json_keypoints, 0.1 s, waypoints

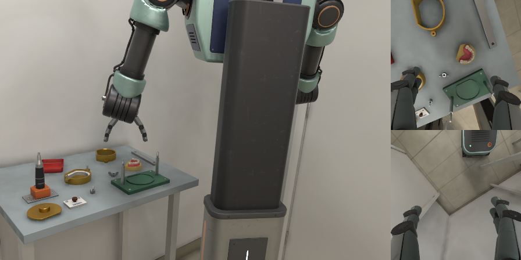R 538 -319 1103, 0 0 -100, 0 100 0, 126, tips 0 -75 146, 12 74 147, -12 74 147. L 401 312 989, 0 0 -100, 0 -100 0, 126, tips 0 75 145, 12 -74 147, -12 -74 147. Base. Camera -886 323 1380, 94 -21 -26, -20 -98 8
{"right": {"points": [538.3, -319.5, 1222.8, 538.0, -392.5, 1102.8, 538.0, -246.4, 1102.9], "thumb": [0.0, -74.9, 145.6], "index": [11.5, 73.6, 146.7], "middle": [-11.5, 73.6, 146.7]}, "left": {"points": [401.6, 312.3, 1109.5, 401.4, 239.3, 989.5, 401.5, 385.4, 989.5], "thumb": [0.0, 75.1, 145.4], "index": [11.5, -74.1, 146.5], "middle": [-11.5, -74.1, 146.5]}, "base": [0.0, 0.0, 0.000]}

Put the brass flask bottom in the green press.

{"right": {"points": [538.6, -319.4, 1222.6, 538.4, -392.4, 1102.6, 538.4, -246.3, 1102.7]}, "left": {"points": [398.4, 317.0, 1109.5, 398.3, 244.9, 989.5, 398.3, 389.3, 989.5], "thumb": [0.0, 69.1, 145.4], "index": [11.5, -68.1, 146.5], "middle": [-11.5, -68.1, 146.5]}}
